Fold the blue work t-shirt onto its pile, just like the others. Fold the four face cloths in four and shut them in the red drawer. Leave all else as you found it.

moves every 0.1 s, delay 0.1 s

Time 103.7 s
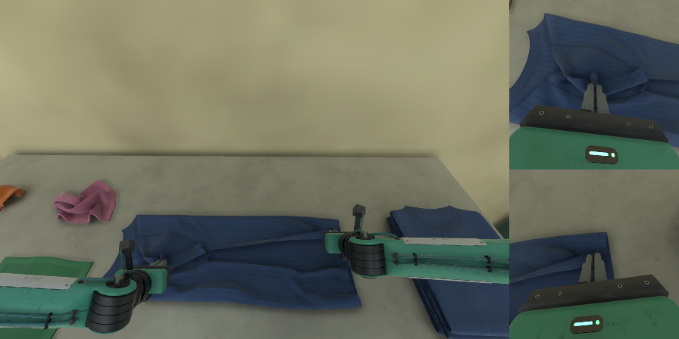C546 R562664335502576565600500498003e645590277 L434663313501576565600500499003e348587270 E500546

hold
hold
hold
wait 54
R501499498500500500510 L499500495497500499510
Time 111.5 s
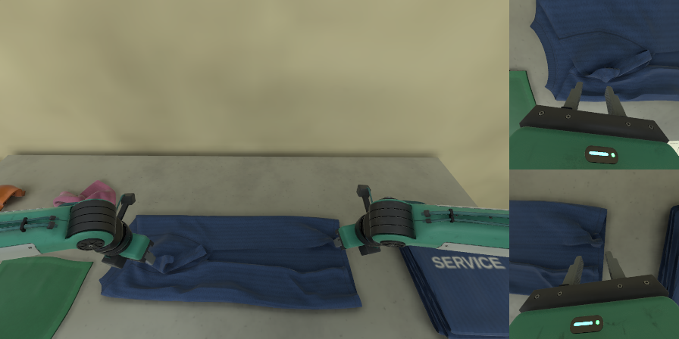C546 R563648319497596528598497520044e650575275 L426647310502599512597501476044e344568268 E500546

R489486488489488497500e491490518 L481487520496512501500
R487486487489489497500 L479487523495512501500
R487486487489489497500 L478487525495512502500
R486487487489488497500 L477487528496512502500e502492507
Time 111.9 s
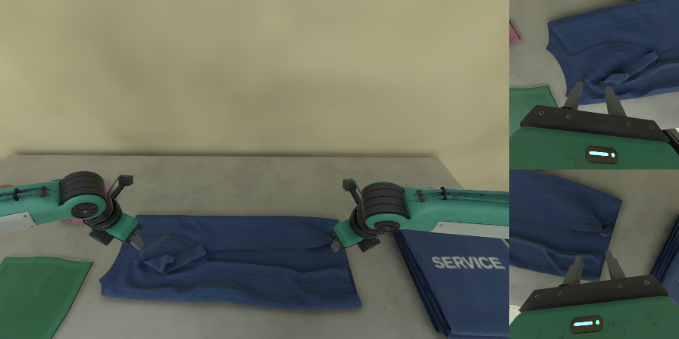C546 R557641314498599510592498539044e646570284 L417641321502600503591500458044e343564267 E500546

R487488488490489497500 L478489527496511501500e502493507
R491492492494493498500 L486492517498507501500e502495506
L495496505
hold
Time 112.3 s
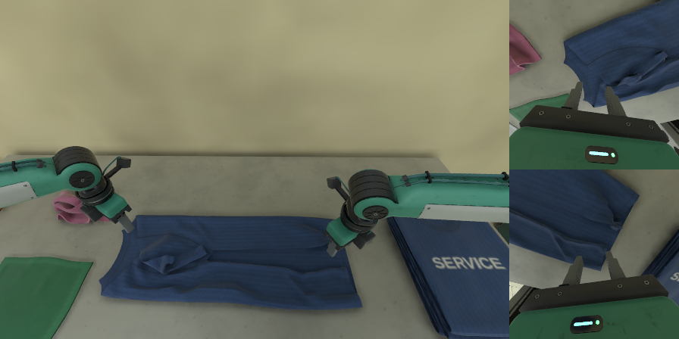C546 R553638311501600500587499549044e642569289 L411638328501600500585499448044e344562268 E500546

hold
hold
hold
R500500500
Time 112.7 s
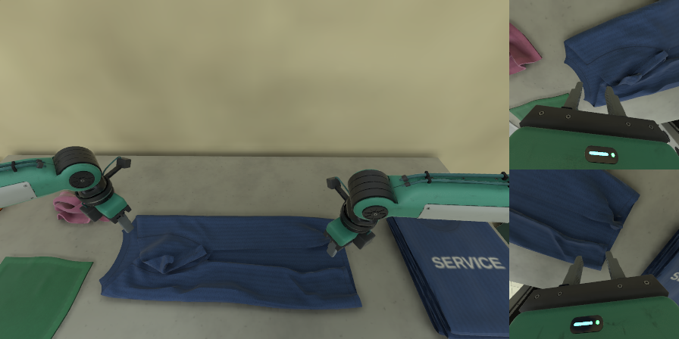C546 R553638311501600500587499549044e642569289 L411638328500600500586500448044e344562268 E500546

hold
hold
B500501500
B499509500
B498524499
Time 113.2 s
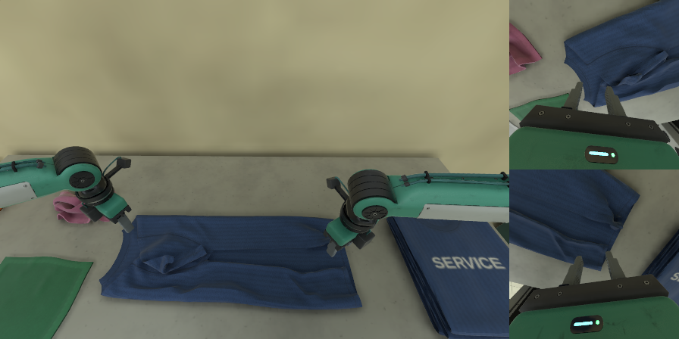C546 R553638311500600500587499549044e641569289 L411638328500600500586500448044e342562268 E500546

B496540498
L494501499500500499500 B495551498
R495498499 B494555499
B494551499
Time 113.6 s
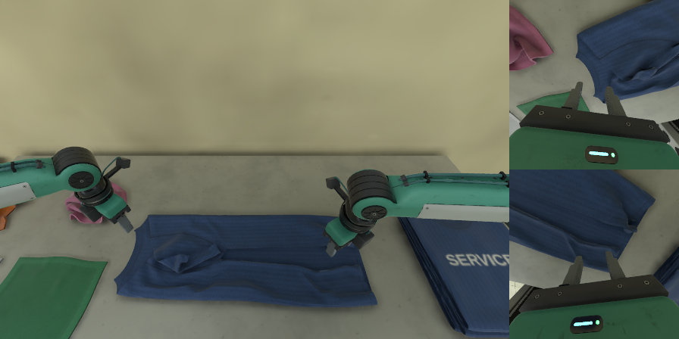C546 R553638311500600500587499549044e639569289 L410638328500600500586500448044e340562267 E500546

B495541499
B497527499
hold
hold
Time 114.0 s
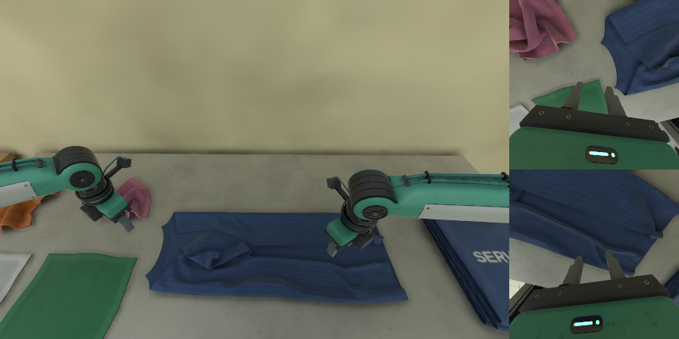C546 R554638311501600500587499549044e644569289 L412638329501600500586499448044e345562269 E500546

hold
hold
R497498498500500500500
hold
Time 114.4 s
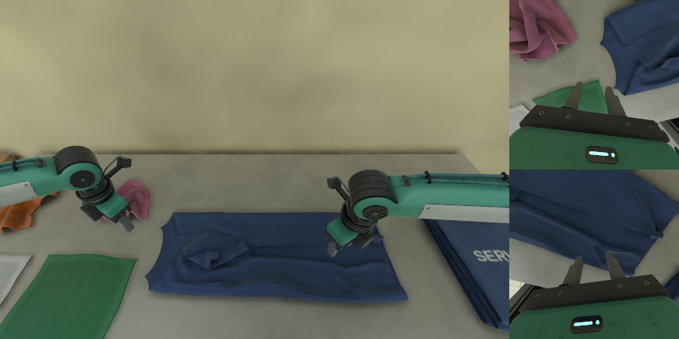C546 R553639311500600500587500549044e641569289 L411638328500600500586500448044e343562268 E500546

hold
hold
R480500497500495500500 L508499508500505500500
R459500494500490500500 L513500517500510500500
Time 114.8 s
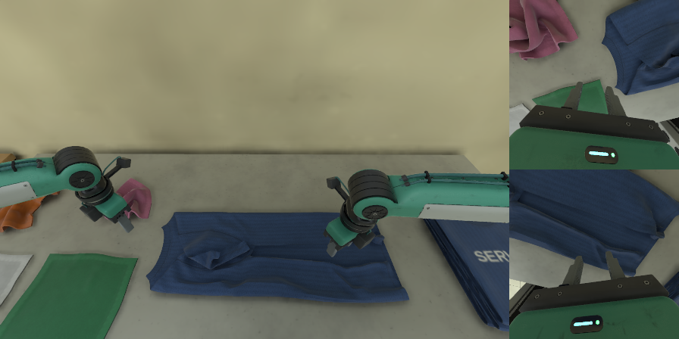C546 R553638311500600500587500549044e640570292 L411638329500600500585500448044e344562270 E500546

R448500493500488500500 L515503522500512500500
R449500494500488500497e454506542 L514504520500512500497
R451499493500488501500e451503538 L515502517501512500497
R453499492500488501500e452505533 L515502516501512500500
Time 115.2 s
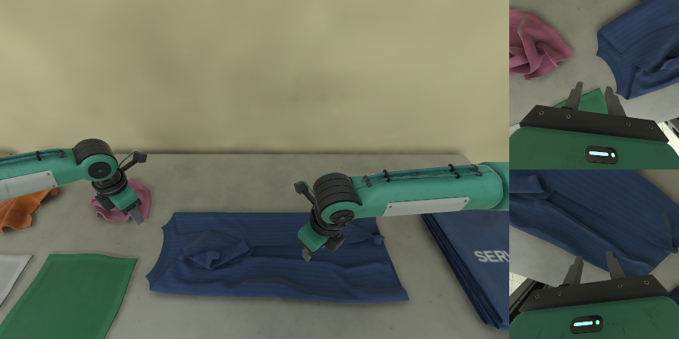C546 R532639308501600500577499563041e621573310 L417640337500600499575499434041e349562280 E500546

R454500492500488501500 L514503516500511500500
R455501494500488500500 L514504515500511500500
R455501495500488500500 L513504514500512500500
R456500494500488501500 L512505513501512500500
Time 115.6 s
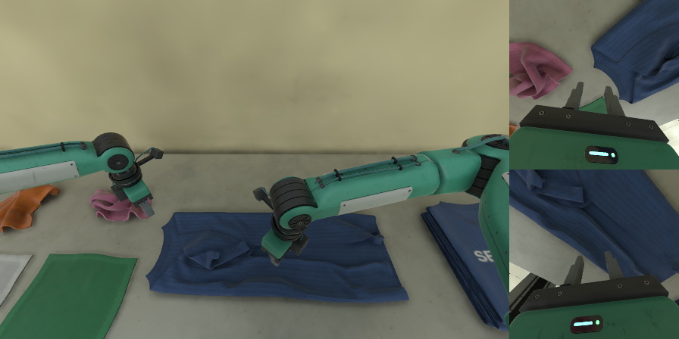C546 R515639307501600500567500574041e606575319 L422641343500600499565499424041e353563286 E500546

R457500494500488501500 L512505512501512500500
R459501495500488501500e454501512 L512505510501512500500
R460501495501488501500 L512505509500512500500
R461501496501488501497 L511506508500512500497
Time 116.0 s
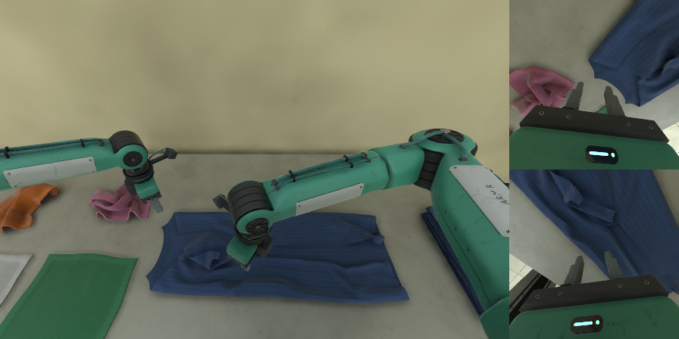C546 R494640305500600500551500586041e581576327 L428644349500600500548500412041e359565294 E500546

R461502496500488500500 L510507507500511500500e511502513
R462502496500488500500 L510507506501511500500e510500512
R462502496500488501500 L509507504501512500500
R464502497500488501500 L508507503500512500500
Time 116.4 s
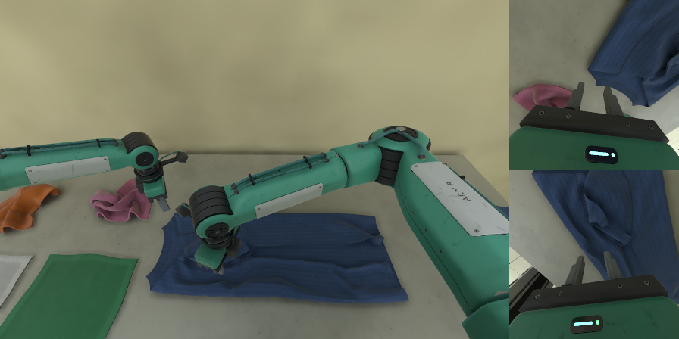C546 R480641304501600500537500593038e568577328 L431647352500600500535500406038e362565297 E500546

R464501498500488501500 L508506502500512500500
R465503497501488501500 L508507500500511500500
R464506497501490501500 L507508498500509500500
R463510498500493500500 L507509498501507500500
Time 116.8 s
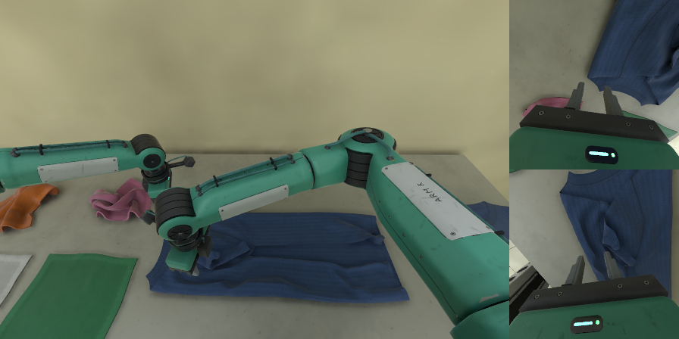C546 R463642303500600500518500598038e549579328 L435651353500600499517499401038e365567300 E500546

R462515498500494500500e462507491 L506511496501506500500
R462519498500494500500e462508489 L506512495500506500500
R464522498501494501500 L506513494500506500500
R469523498501494501500 L505513495500506500500
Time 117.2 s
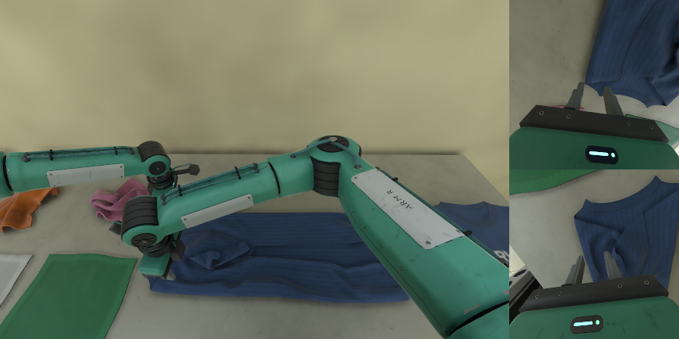C546 R448648303501600500510500599038e537581325 L437655352500600500509500400038e366569301 E500546

R478523499501494501500 L504512495500506501500
R486521499500495501500 L503511496500506501500
R494519499500497501500 L502511498
R499517499 L501511499
